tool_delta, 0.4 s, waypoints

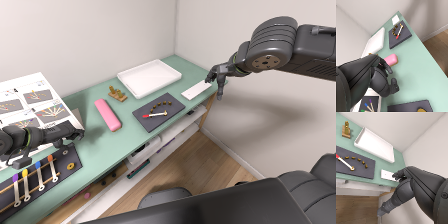R 166 263 330, 0 100 0, -18 0 98, 81, tips 13 -10 103, 18 89 104, 3 90 105, -11 90 102, -24 88 86. L -352 410 185, 1 100 0, -50 0 -86, 6, tips 14 -26 91, 15 -53 92, 6 -36 62, -9 -33 56, -18 -33 50. Base. Camera 1337, 0 77 64, 100 0 0

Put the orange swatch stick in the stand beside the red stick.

R500500500 L447613556499500528499t500500500i501501500m500500499r500500500l500500500 B500500500
